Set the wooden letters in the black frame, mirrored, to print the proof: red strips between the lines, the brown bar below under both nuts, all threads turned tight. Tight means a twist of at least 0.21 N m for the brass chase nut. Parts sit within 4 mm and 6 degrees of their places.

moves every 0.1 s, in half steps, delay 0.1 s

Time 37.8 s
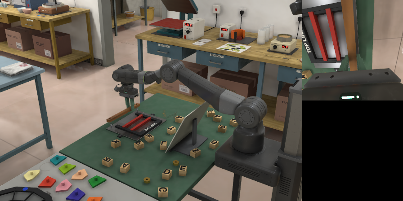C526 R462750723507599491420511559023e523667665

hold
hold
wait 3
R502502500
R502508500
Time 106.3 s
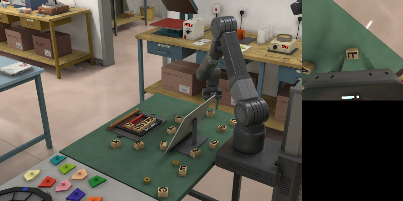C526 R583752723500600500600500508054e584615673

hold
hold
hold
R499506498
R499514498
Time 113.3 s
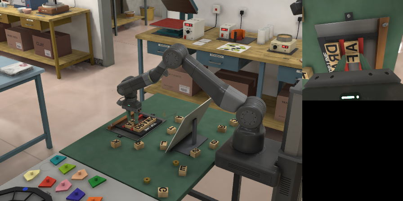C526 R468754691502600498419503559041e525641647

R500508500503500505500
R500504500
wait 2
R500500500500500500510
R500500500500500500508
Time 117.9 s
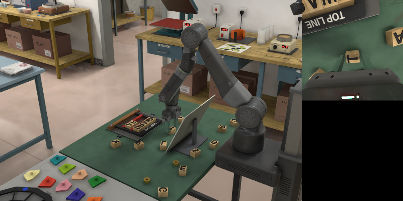C526 R522758675500600500570500571054e546616643

hold
hold
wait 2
R502486500
R500470500
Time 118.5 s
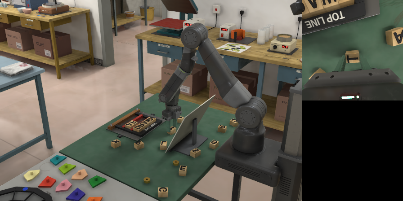C526 R522758675500600500570500571041e546616643

R498448501500496500500
R491434504500488500500
R468446515498466501500
R442470525497442503500
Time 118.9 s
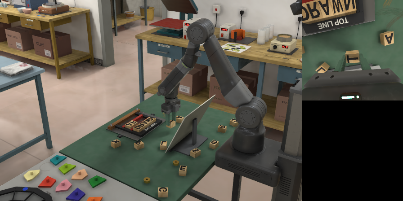C526 R520746676500600500565500576041e552610639

R417490537495418503500
R403498544496402501500
R396500547494394501500
R396498547494392501500
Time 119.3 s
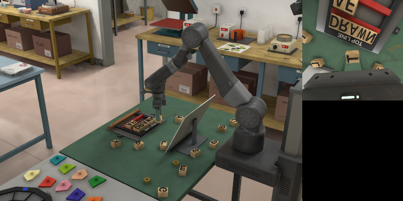C526 R501744684501600496506504600041e547615643

R398498547494394501500
R403500544494398499500
R421500536496416499500
R441502529498438500500
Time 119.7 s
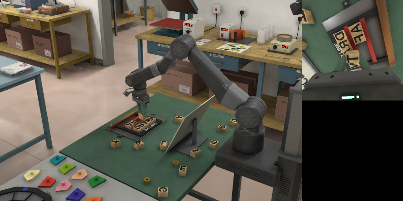C526 R479745694507599493435510576041e534630649

R467504517500464500500
R486508507500484500500
hold
R502502500
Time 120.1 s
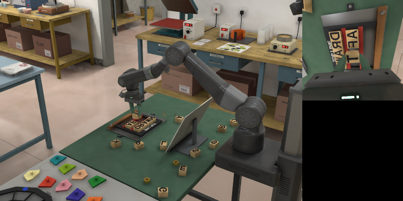C526 R473746698509599494419511558041e528639650

hold
hold
hold
R502506499
R502514499
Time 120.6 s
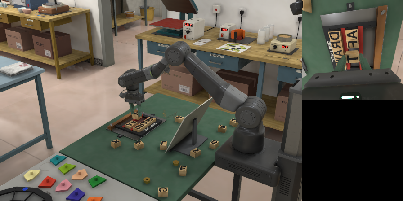C526 R473746698509599494420511558041e528639651

R502518499
R500518498
R499518498
R499514498
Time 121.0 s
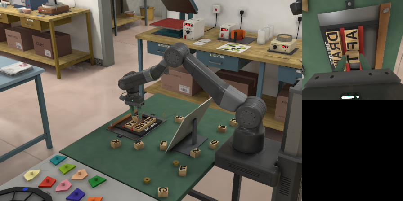C526 R473751697509599494420511558041e527641651

R498508500501500502500
hold
R500502500503500505500
R502508499506500510500
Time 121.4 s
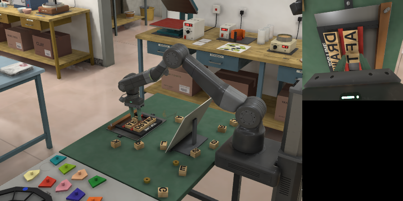C526 R472753697508600494419510558041e526642651

R502512499508500510500
R502512499506500510500
R502510499504500507500
R502506500
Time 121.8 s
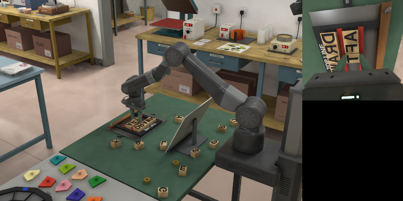C526 R472755697501600499419501559041e527640650

hold
R502500499
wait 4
R500500498
hold
hold
hold
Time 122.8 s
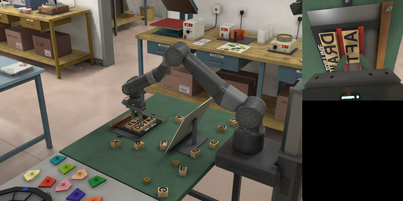C526 R472756697500600500419500559041e527639650

R502500499500500500510
R502500499500500500508
hold
hold
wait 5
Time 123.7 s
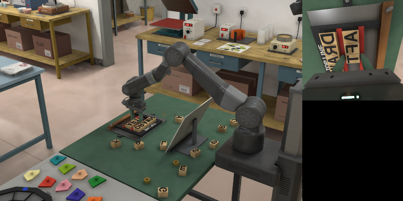C526 R472756697500600500419500559049e527640650

R500484500
R501470496500500500505
R504458483500504500500
R509458461500508500500
R513470429500516502500
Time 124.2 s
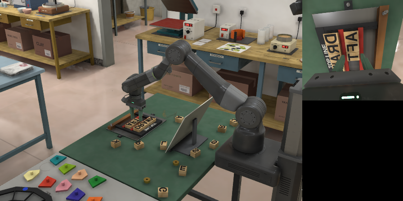C526 R472751696500600500420500560049e529636648

R519488398500524500500
R521498380500528500500
R521500371500530500500
R523498370500532500500
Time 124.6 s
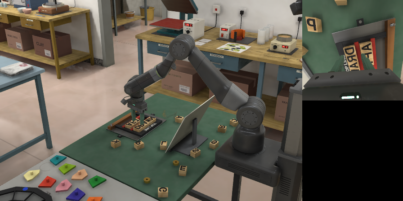C526 R476747676500600500430500572054e532626637

R523498370500532500500
R523498370498532500500
R523500370498530500500
R523500370498530500500
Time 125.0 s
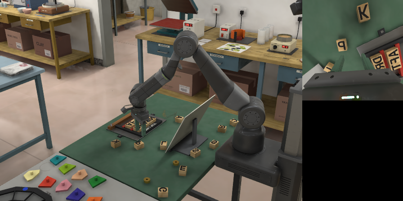C526 R480747647500600500450499586054e535619621

R523498372498532500500
R529498373500532500500
R542498377500532500500
R564498388498530500500
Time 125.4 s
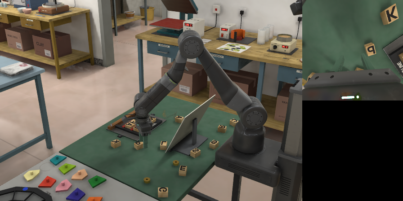C526 R485747619500600501471499596054e539614605

R583498403498530501500
R599498415498532501500
R606498421498532500500
R609500426498532500500
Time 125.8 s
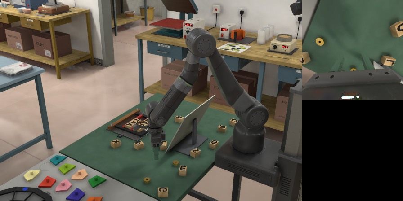C526 R502747597499600500494500600054e548608592

R608500436500530500500
R596502460500524500500
R578506486498518500500
R548514499499512498500
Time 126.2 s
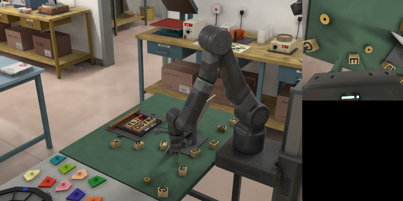C526 R524748583499600501515499599054e560603583

R520520503499506498500
R504518501
R501510502
R501504502
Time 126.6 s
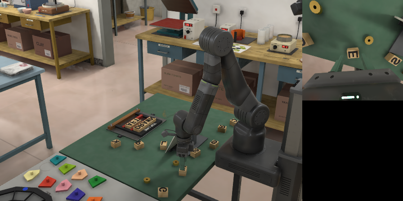C526 R530751583500600500521500598054e559605580

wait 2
R502500500
hold
R501504502
R501510502
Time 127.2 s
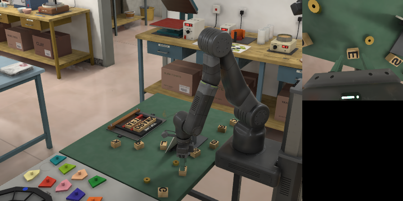C526 R531752583500600500521500598054e558605580

R501518502
R501524502
R501522502
R500514502
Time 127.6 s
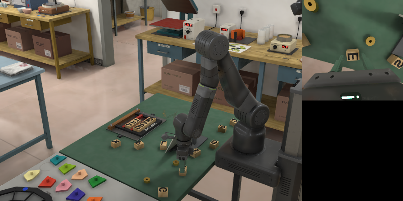C526 R531756583500600500521500598054e554608578

R502506500
R502502500
hold
hold
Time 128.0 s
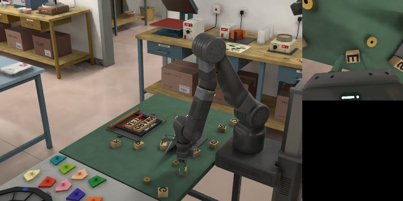C526 R531758583500600500521500598054e552610577

hold
hold
hold
R501498504
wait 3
R500500500500500500476
hold
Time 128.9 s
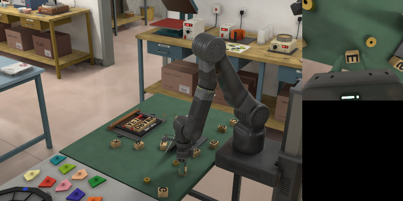C526 R530758584500600500521500598054e552610577

hold
hold
hold
hold
